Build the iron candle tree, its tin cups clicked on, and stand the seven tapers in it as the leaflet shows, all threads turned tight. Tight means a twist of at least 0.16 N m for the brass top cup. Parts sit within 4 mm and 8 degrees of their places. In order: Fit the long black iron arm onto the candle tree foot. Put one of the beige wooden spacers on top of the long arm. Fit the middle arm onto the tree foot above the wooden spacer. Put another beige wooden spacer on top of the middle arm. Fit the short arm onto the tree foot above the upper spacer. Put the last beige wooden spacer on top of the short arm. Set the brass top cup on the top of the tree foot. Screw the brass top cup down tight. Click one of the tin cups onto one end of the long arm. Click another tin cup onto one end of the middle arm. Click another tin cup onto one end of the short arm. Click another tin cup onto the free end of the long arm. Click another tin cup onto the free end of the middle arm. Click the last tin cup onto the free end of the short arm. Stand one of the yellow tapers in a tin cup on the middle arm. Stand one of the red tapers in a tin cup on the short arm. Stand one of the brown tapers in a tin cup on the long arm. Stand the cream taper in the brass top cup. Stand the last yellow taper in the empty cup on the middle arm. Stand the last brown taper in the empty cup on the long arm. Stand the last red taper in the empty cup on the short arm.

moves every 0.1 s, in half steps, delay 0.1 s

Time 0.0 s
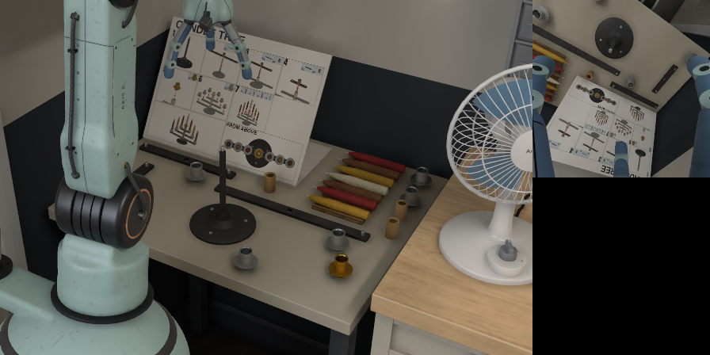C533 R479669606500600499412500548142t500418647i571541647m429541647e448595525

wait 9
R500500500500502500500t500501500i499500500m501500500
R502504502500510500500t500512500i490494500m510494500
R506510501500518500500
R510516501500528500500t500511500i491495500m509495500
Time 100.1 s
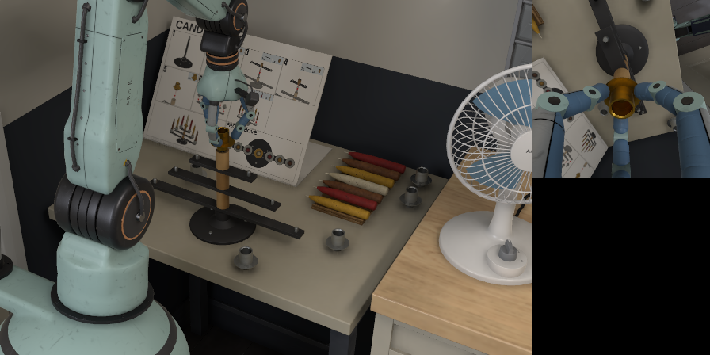C533 R485705601500600500402500483031t500477647i521512646m479512647e452596535

Rt500505500i496498500m505497500
Rt500503500i496498500m500499500
Rt500500499i496498500
Rt500505498i496497498m506496497
Rt500511495i489494494m515492493
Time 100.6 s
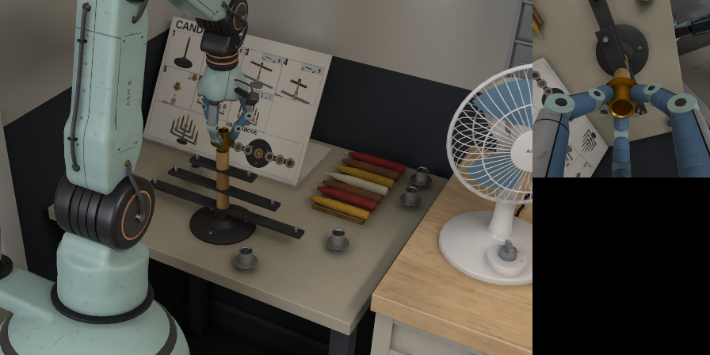C533 R485705601500600500402500483024t500481647i517510647m482511647e452596535

Rt500513494i487492492m517490491
R500500500500506500500
R500500500500542500500
R500500500500582500500i487493493
R500500500500600500500m514490492
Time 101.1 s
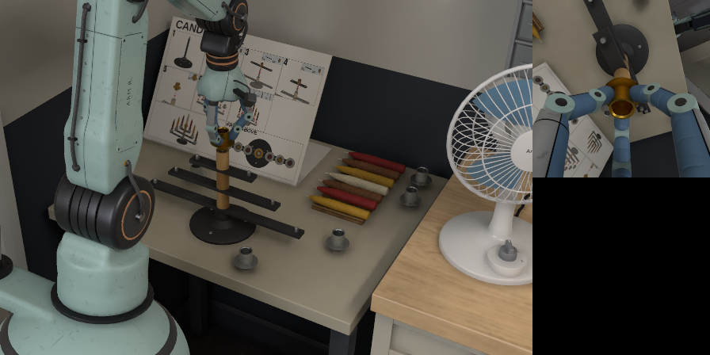C533 R485705601500600500400500496021t500483646i517509646m484510646e452596535

R500500500500602502500t500512495i485493493m515489492
R500500500500604502500t500514493i483492491m517488490
R500500500500604502500t500515493i481491490m519487489
R500500500500604500500t500516492i480490489m520487488
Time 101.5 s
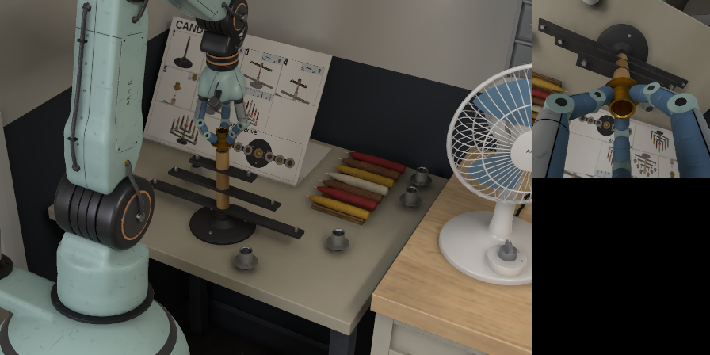C533 R485705601500600500425500567020t500483646i517509646m484510646e452596535

R500500500500606500500m519487488
R500500502500604502500
R500498502500604502500
R502498502500602500500
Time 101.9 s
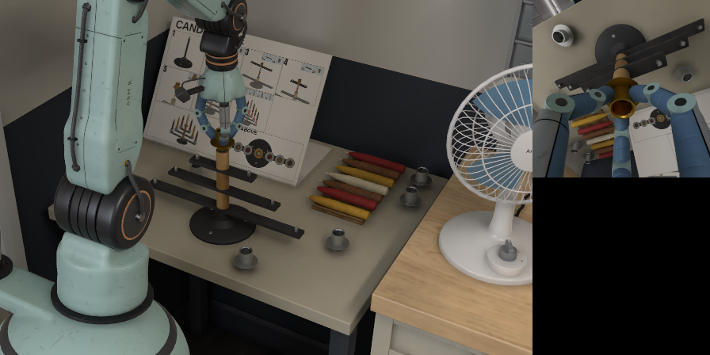C533 R485705601500600500495500600020t500483646i517509646m484510646e452596535

R502500502502602500500
R502498502502604500500
R502498502500606500500
R502500502500606502500
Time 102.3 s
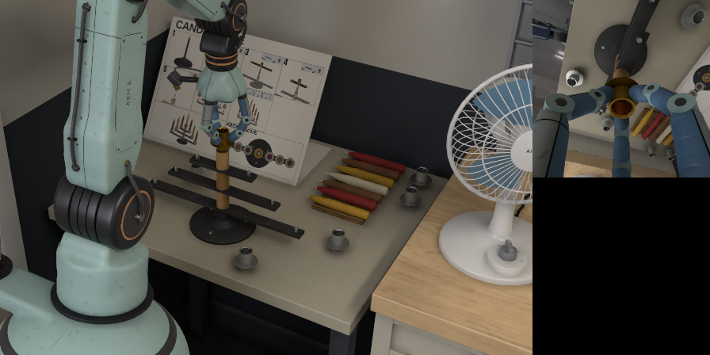C533 R485705601500600500566500575020t500483646i517509646m484510646e452596535

R502498500502604500500
R502498500502604500500
R502498500500604500500
R502498500500604500500
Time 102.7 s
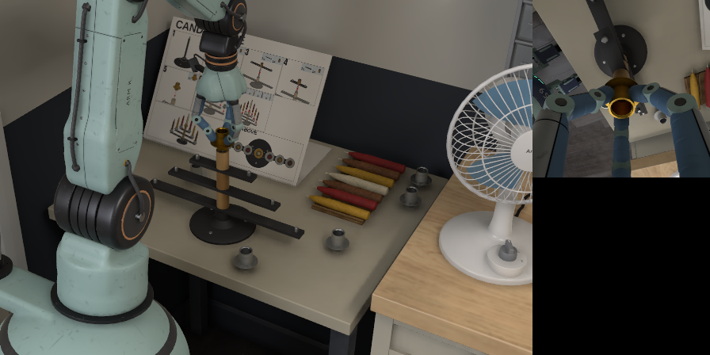C533 R485705601500600500600500506020t500482646i516509646m484509646e452596535

R502498500500606500500
R502498500502604500500
R502498500502602500500
R502498500500602502500
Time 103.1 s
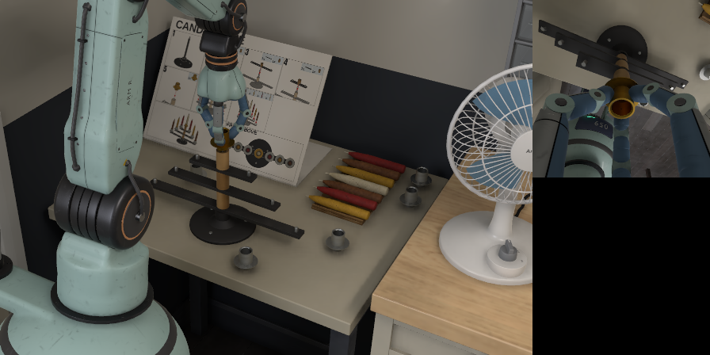C533 R485705601500600500574500433020t500482646i516509646m484509646e452596535

R502498500500606502500
R502498500500606500500
R502498498500598500500
R502498498500560500500
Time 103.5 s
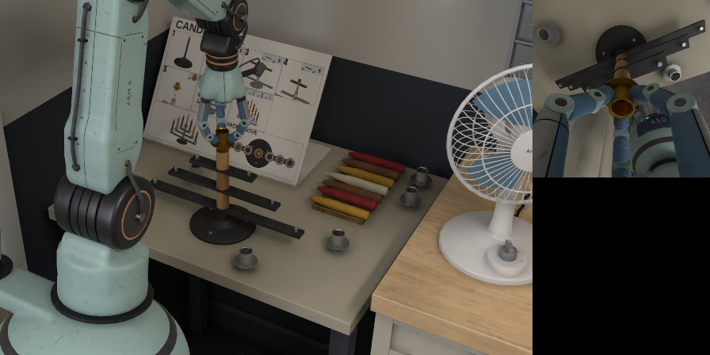C533 R485706601500600500516500401020t500482646i516509646m484509646e452596535

R502498498500522500500
hold
hold
Rt500513494i485493492m515490492
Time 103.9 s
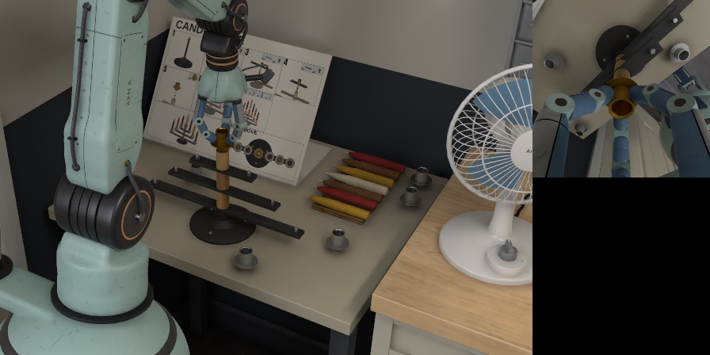C533 R485706601500600500478500402020t500482646i516509646m484509646e452596535

Rt500504498i495498498m505496498
Rt500499500i501500500m499501500
Rt500497500i503501500m498502500
Rt500496500i505502500m496503500
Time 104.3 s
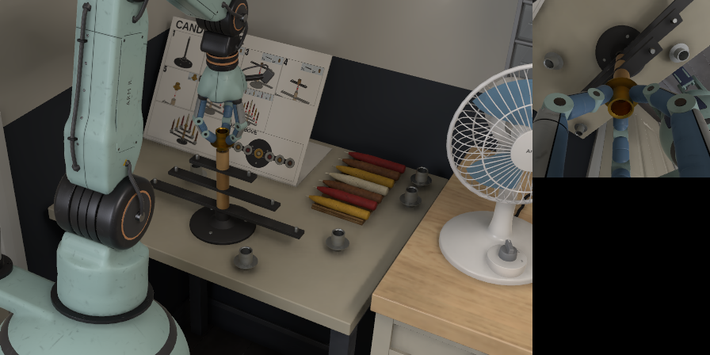C533 R485705601500600500479500402023t500480647i517509646m482510647e452596535

R500500500t500490499i509505500m493505499
Ri506504501
Rt500495500m496503500
R500500500500492500500i501501500m499501500
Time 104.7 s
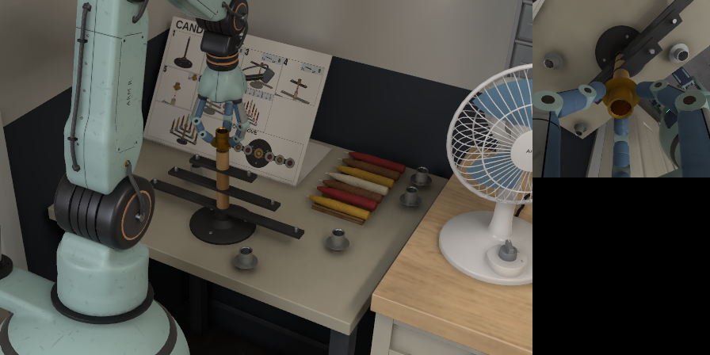C533 R485705601500600500479500402040t500471646i524513646m476514646e452596535

R500500500500456500500
R500502500500418498500
R500502500500400498500
R500500500500396500500
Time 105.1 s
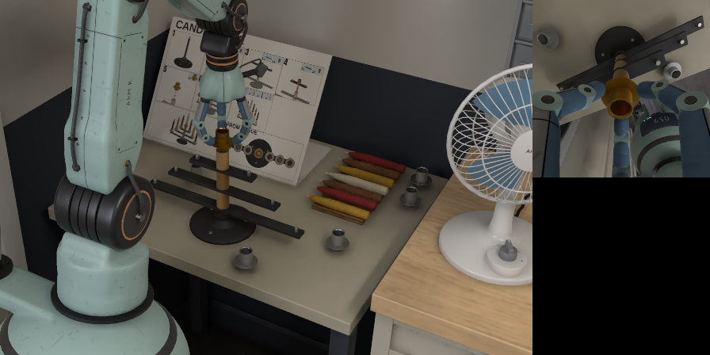C533 R485706601500600500520500402040t500472647i524514646m475515646e452596535

R500500500500396500500
R500500500500398498500
R500500500500396498500
R500500500500396500500
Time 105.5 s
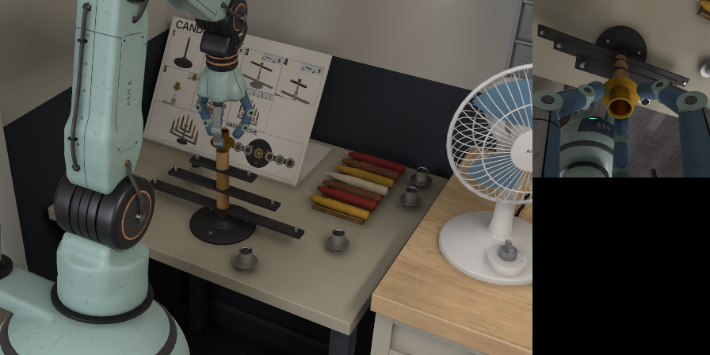C533 R485706601500600500584500445040t500472647i524514646m475515646e452596535

R500500500500396500500
R500500500500396500500
R500500500500398498500
R500500500500396498500
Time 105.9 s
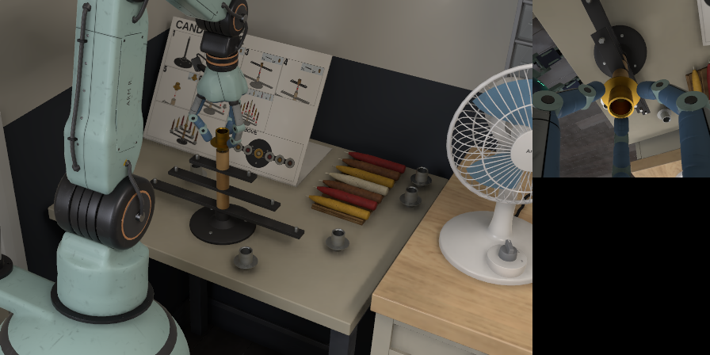C533 R485706601500600500598500520040t500472647i524514646m475515646e452596535

R500500500498396500500
R500500500498398500500
R500500500500396498500
R500500500500398498500
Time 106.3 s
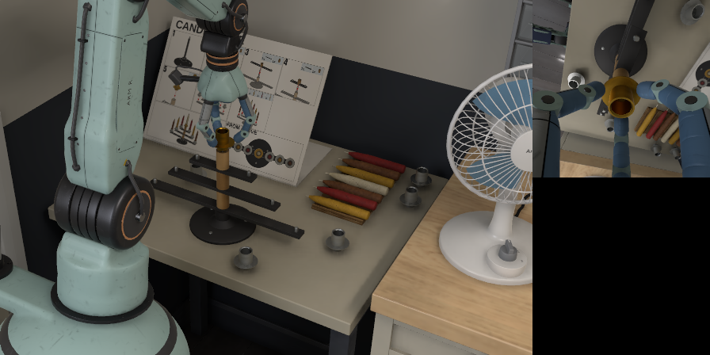C533 R485706601500600500555500583040t500472647i524514646m475515646e452596535

R500500500500396500500
R500500500500396500500
R500500500500394498500
R500500500500396498500
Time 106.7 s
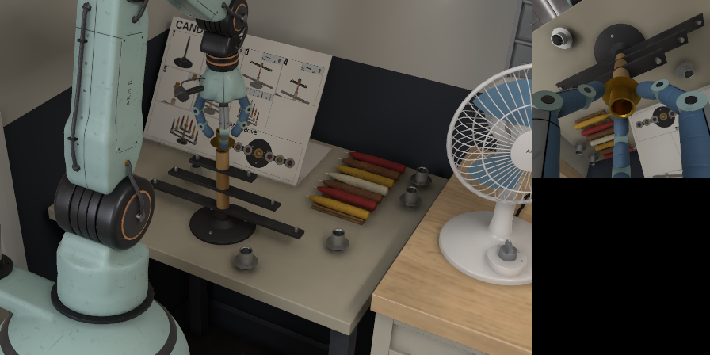C533 R485706601500600500479500598040t500472647i524514646m475515646e452596535

R500500500500398500500
R500500500498398500500
R500500500500396498500
R500500500500396498500
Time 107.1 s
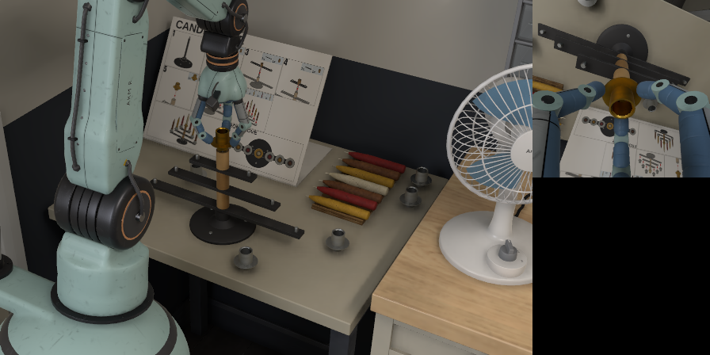C533 R485706601500600500417500555040t500472647i524514646m475515646e452596535

R500500500500396498500
R500500502500404500500
R500500500500438500500
hold
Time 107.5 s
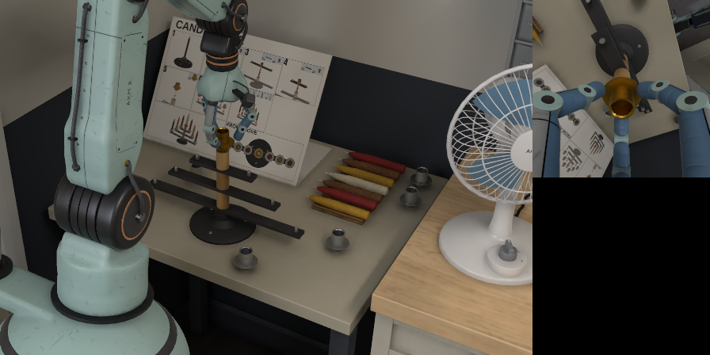C533 R485706601500600500401500486040t500472647i524514646m475515646e452596535

hold
R500500500500500500500t500505500i496498500m504498500
hold
Rt500505500m504498500
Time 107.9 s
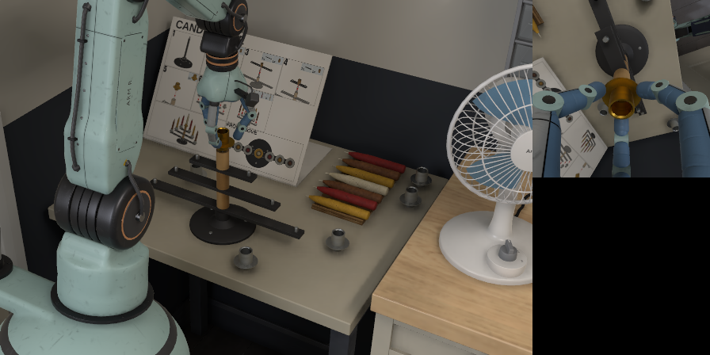C533 R485706601500600500402500482037t500474647i523513646m477514646e452596535

Rt500505500i496498500m504498500
Rt500505500i496498500m504498500
Rt500505500i496498500m504497500
Rt500505500i496498500m504497500
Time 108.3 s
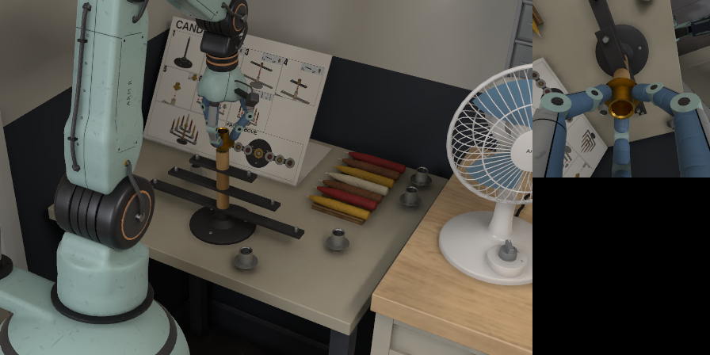C533 R485706601500600500402500482026t500480647i518511646m481511646e452596535

Rt500500499i496498500m500499500
Rt500504498i495497498m505497498
R500500500t500510495i488493493m512493493
Rt500515493i483490490m518490490
Rt500512495i487493493m514492493
R500498500500508500500t500511495
R500498500500544500500
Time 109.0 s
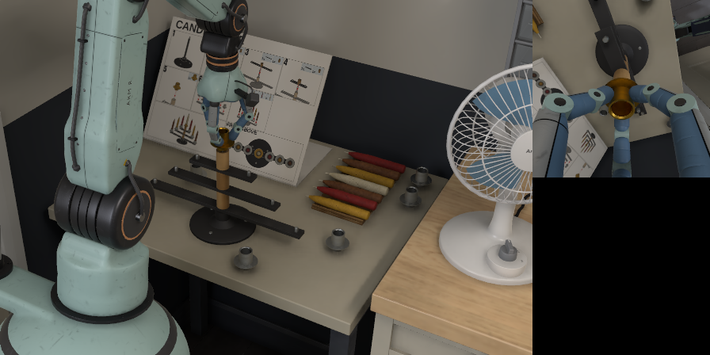C533 R485706601500600500402500482021t500482646i516509646m483511646e452596535

R500498500500582500500m513491493
R500498500500600500500
R500498500500604502500t500511495i486493492m514490492
R500498502500602502500t500513494i484492491m515489491
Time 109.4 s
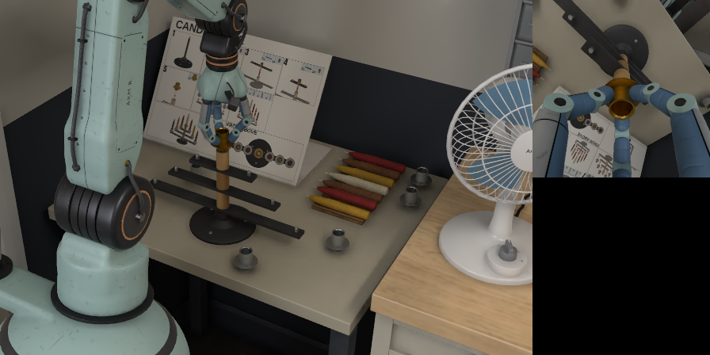C533 R485706601500600500406500534021t500482646i516509646m483511646e452596535

R500498502500604500500t500514493i482491489m517488489
R500498500500604500500t500515492i480490488m518488489
R500498500502604500500t500515493
R502498502502604500500i481490489
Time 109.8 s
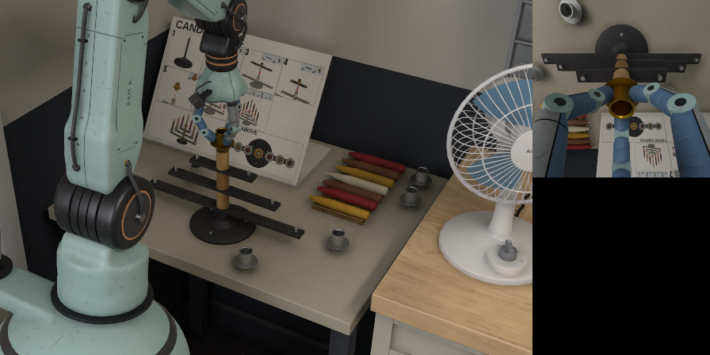C533 R485706601500600500457500590021t500482646i516509646m484510646e452596535

R502498502500604502500
R502498502500604502500
R502498500500604500500
R502498500502602500500
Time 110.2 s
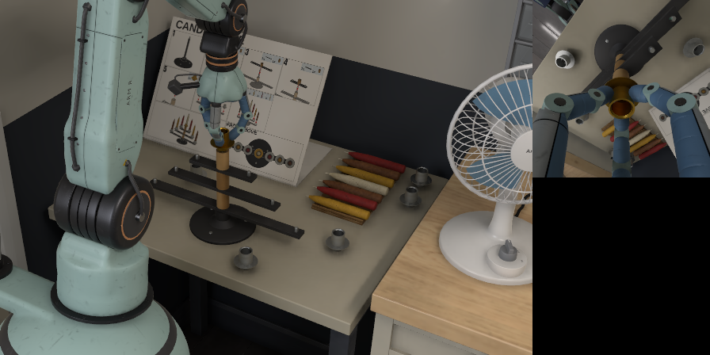C533 R485706601500600500533500594021t500482646i517509646m484510646e452596535

R502498500502602500500
R502498500500604502500i480491489m516488490
R502498500500604502500
R502498500500604500500
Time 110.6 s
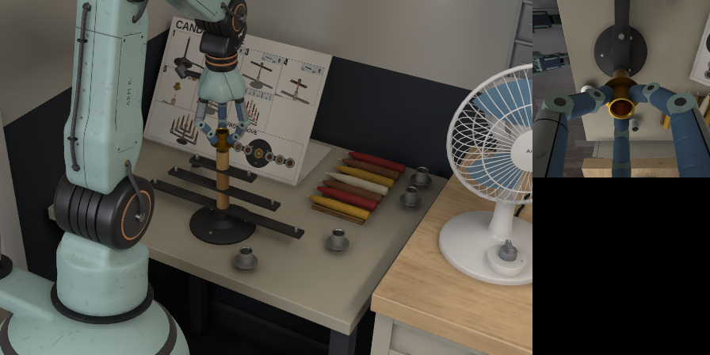C533 R485706601500600500590500544021t500482646i517509646m484510646e452596535

R502498500500604500500
R502498500500604500500
R502498500500604500500
R502498498500604500500
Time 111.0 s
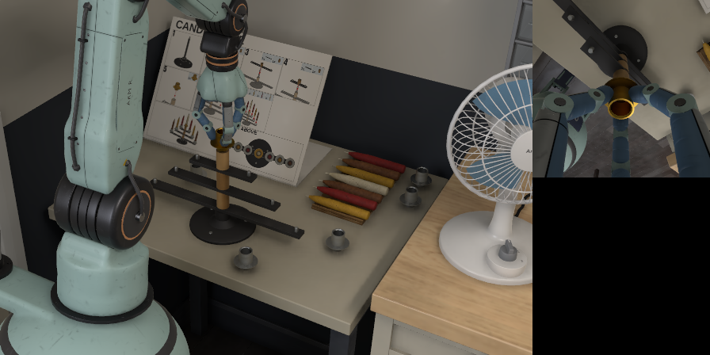C533 R485706601500600500594500467020t500482646i516509646m483509646e453596535

R502498498502604500500t500516492i482490489m518490490
R500496498500604500500
R500496500500604500500
R502498500500606500500
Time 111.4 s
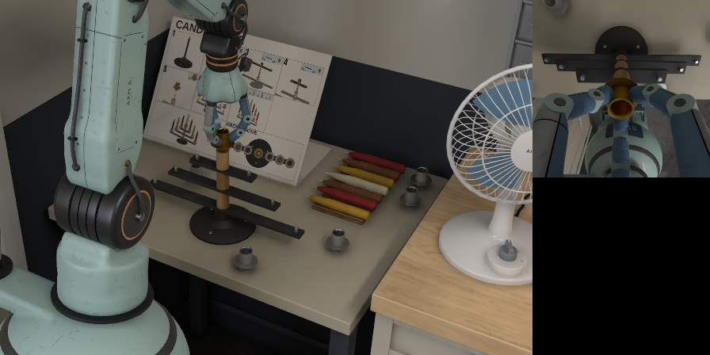C533 R485706601500600500544500410020t500482646i516509646m483509646e452596535

R500496498500596500500
R500496500500560500500
hold
R500496500500504500500
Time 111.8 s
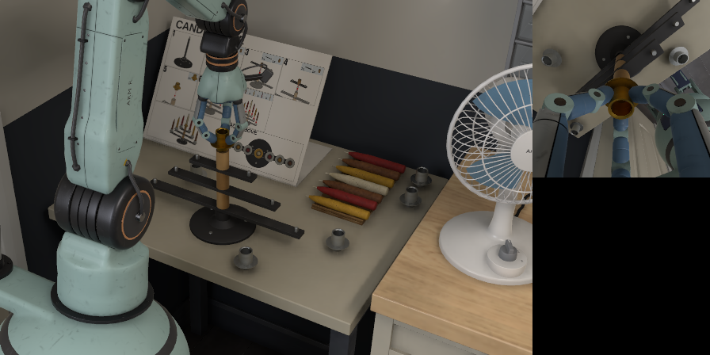C533 R485706601500600500481500402020t500482646i515509646m483509646e452596535

hold
Rt500512494i487492492m514492492
Rt500504498i495497498m505497498
Rt500499500i501500500m499500500
Rt500497500i503501500m497501500
Rt500495500i504502500m496502500
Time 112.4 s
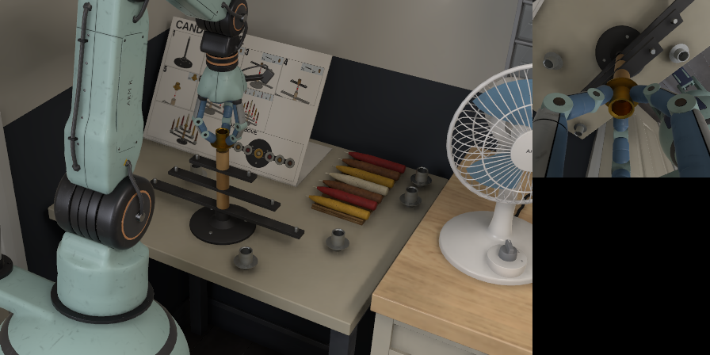C533 R485706601500600500479500402024t500481646i517510646m482510647e452596535

R500500498t500491500i508505500m493504500
Ri507504500
Rt500495500i505503500m497503500
hold
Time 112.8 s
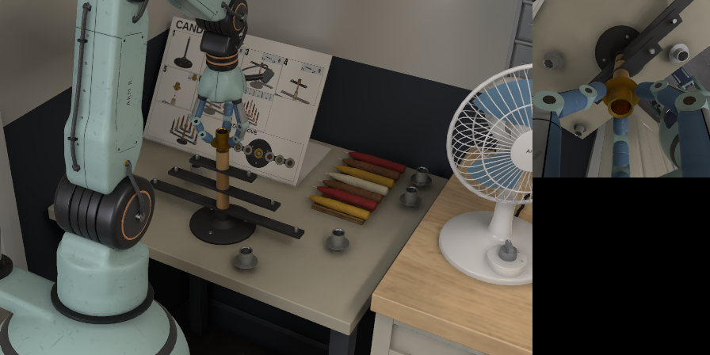C533 R485705601500600500479500402037t500473646i523513646m476513646e452596535

hold
R500500500500492500500
R500500500500456500500
R500502500500418500500
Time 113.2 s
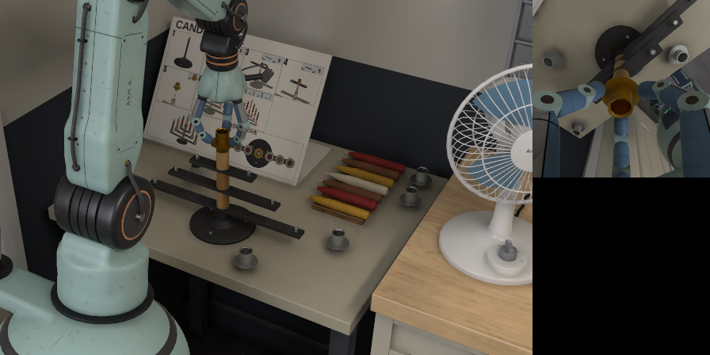C533 R485705601500600500481500402041t500471646i525514646m476514646e452596535

R500502500500402500500
R500500500500396498500
R500500500500396498500
R500500500500396500500
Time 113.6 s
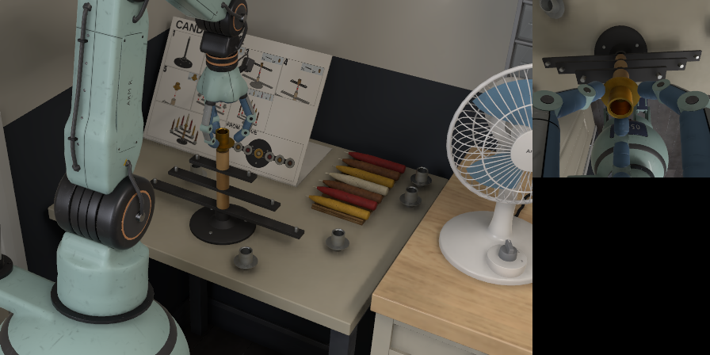C533 R485706601500600500557500418041t500471646i525514646m476514646e452596535

R500500500500398500500
R500500500500398500500
R500500500500394500500
R500500500500396498500
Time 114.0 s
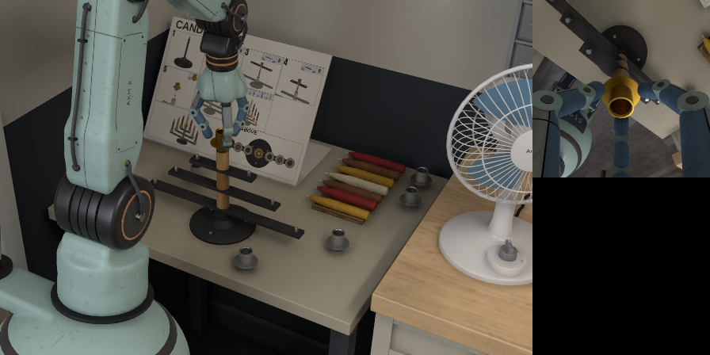C533 R485706601500600500598500481041t500471646i525514646m476514646e452596535

R500500500500396498500
R500500500500394500500
R502500502500394500500
R500500502500396498500
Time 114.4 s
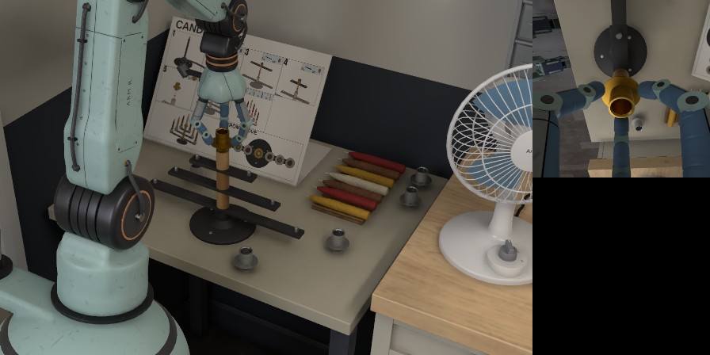C533 R485706601500600500582500557041t500471646i525514646m476514646e452596535

R500500500500398498500
R500500500498394500500
R500500500498396500500
R500500500500396498500
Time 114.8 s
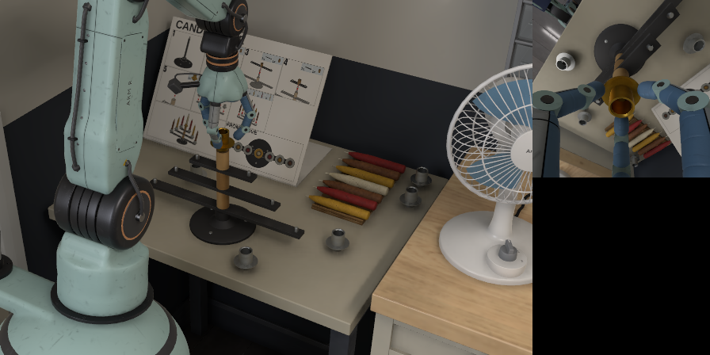C533 R485706601500600500519500598041t500471646i525514646m476514646e452596535

R500500498500396498500
R500500500500396500500
R500500500500396500500
R500500500500394498500
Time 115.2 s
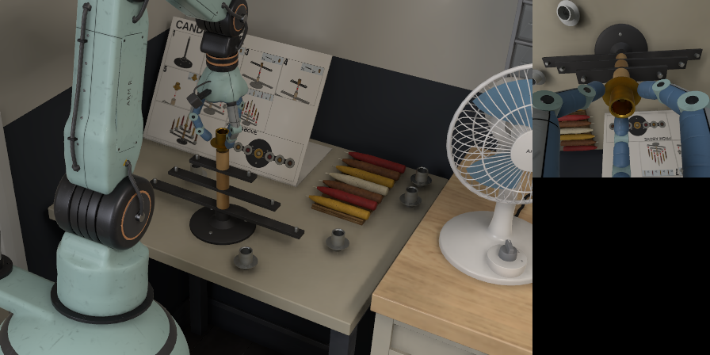C533 R485706601500600500444500583041t500471646i525514646m476514646e452596535

R500500500500394498500
R500500500500396500500
R500500500500396500500
R500500500500404498500
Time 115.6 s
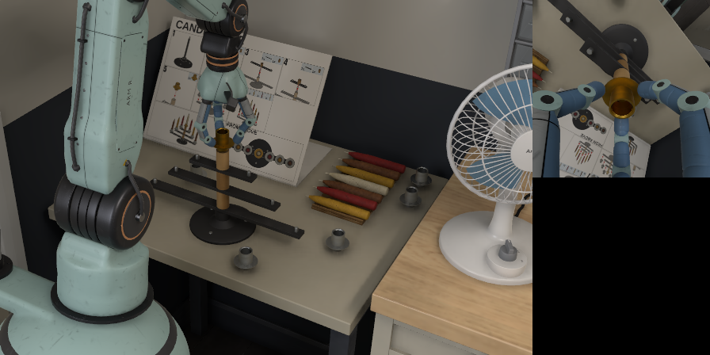C533 R485706601500600500402499519041t500471646i525514646m476514646e452596535

R500500500500440498500
hold
hold
R500500500500500500500t500504500i496498500m504497500
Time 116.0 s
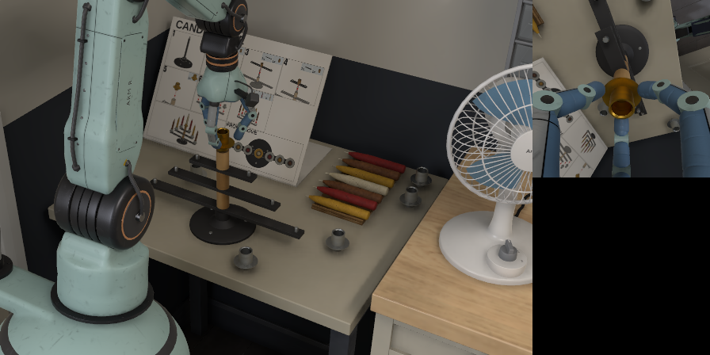C533 R485706601500600500402500482041t500471646i525514646m476514646e452596535

hold
Rt500504500
Rt500504500i496498500m504498500
Rt500504500i497498500m504498500
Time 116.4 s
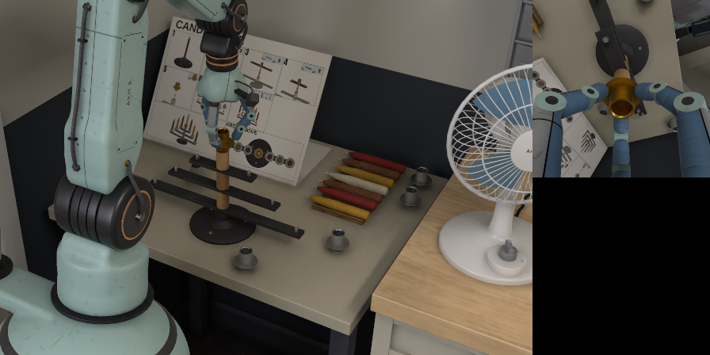C533 R485706601500600500402500482033t500475646i521513646m479512646e452596535

Rt500504500i497498500m504498500
Rt500504500i496498500m504498500
Rt500504500i496498500m500500499
Rt500504500i496498500m499500500
Rt500503499i496497498m506497498
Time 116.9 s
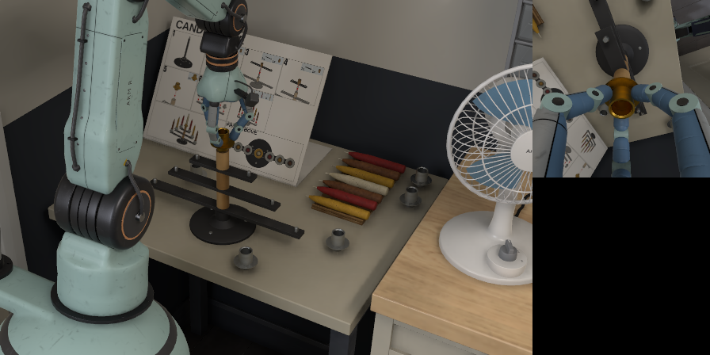C533 R485706601500600500402500482024t500481647i517510647m481511647e452596535

Rt500508496i489493494m514492494
Rt500510495i486492492m517490492
R500500500500508500500t500510495m516491492
R500498500500544500500
R500498500500582500500
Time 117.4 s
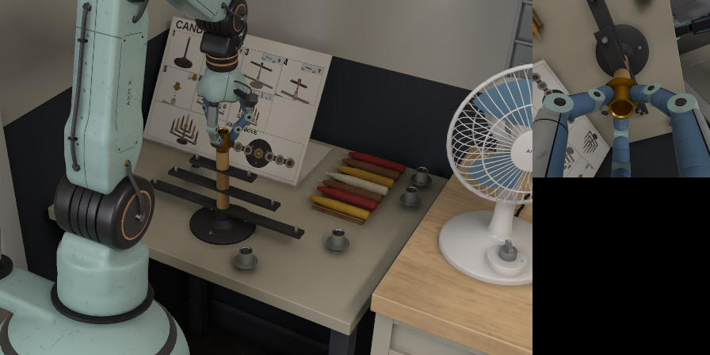C533 R485706601500600500401500489021t500482646i517509646m483510646e452596535

R500500500500600502500i486494493m514491493
R500500500500602502500t500510495i484494492m514490492
R500498500500606500500
R500498500500604500500t500512494i482494491m516489491
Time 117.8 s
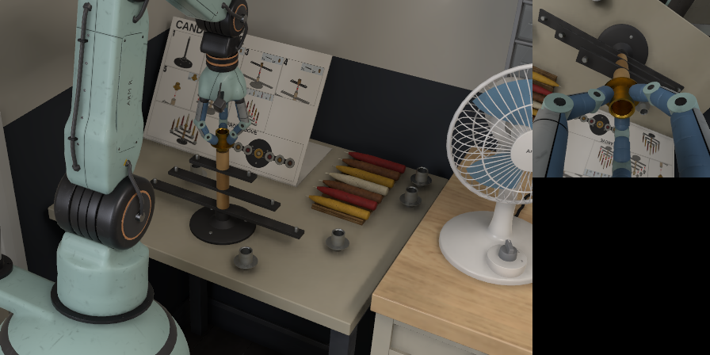C533 R485706601500600500419500559021t500482646i517508646m484510646e452596535

R500498500500602502500t500514493i480493489m518488489
R500498500500604502500i479492489m518487489
R500498500500604500500
R500498500500604500500
